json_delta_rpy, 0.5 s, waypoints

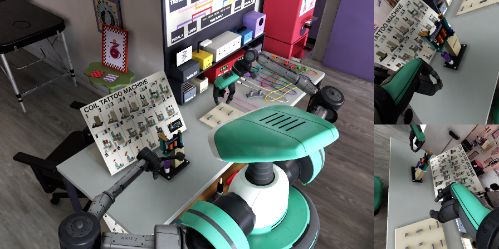R 423 -366 1121, 0 0 -100, 59 81 0, 15, tips 15 26 125, 15 68 125, 6 43 74, -10 40 66, -21 39 59. L 429 29 998, 0 -1 -100, -79 61 -1, 1, tips 16 -35 124, 16 -59 125, 7 -45 63, -10 -43 56, -22 -42 51. Base. Camera -223 566 1950, 51 -56 -65, -74 -67 0

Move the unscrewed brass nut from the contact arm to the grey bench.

{"right": {"position": {"x": -0.1, "y": -0.1, "z": -0.4}, "thumb": {"thumb_x": -0.1, "thumb_y": -0.4, "thumb_z": 0.0}, "index": {"index_x": -0.1, "index_y": 0.4, "index_z": -0.1}, "middle": {"middle_x": -0.3, "middle_y": 0.0, "middle_z": -0.7}, "ring": {"ring_x": 0.0, "ring_y": -0.1, "ring_z": -0.2}, "little": {"little_x": 0.3, "little_y": 0.2, "little_z": -0.6}}, "left": {"position": {"x": -7.9, "y": 11.7, "z": -73.8}, "rotation": {"roll": -0.1, "pitch": 0.2, "yaw": -6.5}, "grip": 0.00, "thumb": {"thumb_x": 0.6, "thumb_y": -12.8, "thumb_z": -4.1}, "index": {"index_x": 2.0, "index_y": 13.3, "index_z": -4.4}, "middle": {"middle_x": 0.0, "middle_y": 0.0, "middle_z": -0.1}, "ring": {"ring_x": 0.1, "ring_y": 1.0, "ring_z": 1.0}, "little": {"little_x": 0.4, "little_y": 0.0, "little_z": 0.1}}, "base": {"forward": 0.0, "left": 0.5, "turn_left": 0.0}}
